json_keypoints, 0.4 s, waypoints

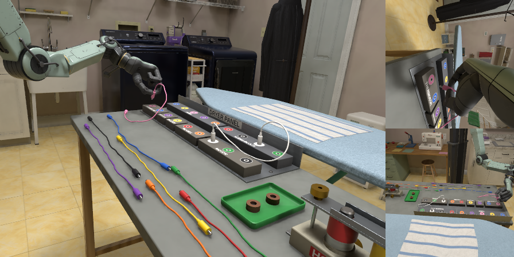R 629 -298 88, -38 -64 -67, 86 -51 0, 0, tips 22 41 128, 25 66 131, 8 55 76, -14 52 67. Base. Camera -463 -716 329, 93 22 -31, 25 -97 6
{"arm": {"points": [673.8, -221.7, 168.4, 620.2, -293.4, 87.9, 637.4, -303.6, 88.0], "thumb": [21.8, 41.4, 128.5], "index": [24.9, 65.6, 131.0], "middle": [8.3, 54.6, 75.9], "ring": [-13.5, 52.2, 67.0]}, "base": [0.0, 0.0, 0.000]}

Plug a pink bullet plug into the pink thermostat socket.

{"arm": {"points": [684.0, -203.8, 136.5, 634.3, -289.2, 67.6, 652.4, -297.6, 67.9], "thumb": [24.0, 58.2, 119.6], "index": [28.0, 49.6, 121.0], "middle": [8.4, 54.6, 75.2], "ring": [-14.3, 51.8, 66.1]}}
